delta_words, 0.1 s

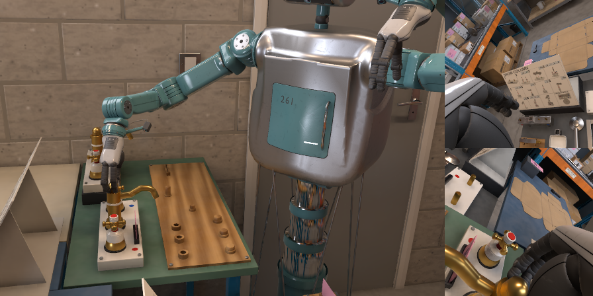R -282 544 1182, 0 100 0, -10 0 -99, 21, tips 10 28 124, 22 63 125, 4 66 125. L 317 165 876, 0 100 0, 61 0 79, 96, tips 15 12 123, 21 -106 124, 4 -106 125. Base. Camera 696, 1 34 94, 100 -3 0

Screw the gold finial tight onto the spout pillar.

R left 2 up 2 near 1 cw 2 close 15t510528490i498484494m500490496 L right 0 B500500500
